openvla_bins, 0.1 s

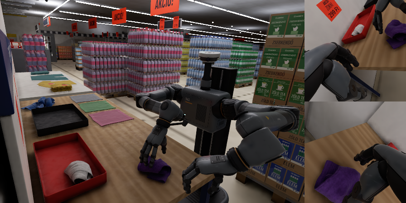R 20 245 782, -4 95 31, -60 22 -77, 96, tips 17 -12 122, 29 104 124, 6 107 125, -18 107 121. L 146 259 544, -21 92 33, 95 27 -16, 50, tips 17 -13 124, 27 -80 125, 6 -80 125, -16 -80 121. Base. Camera 537, 4 -96 -29

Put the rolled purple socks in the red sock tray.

128 133 130 129 126 127 255 128 128 128 128 128 128 128 128 128 128 128 128 128 128 128 128 128 128 133 128 128 128 128 128 128 128 128 128 128 128 128 128 128 128
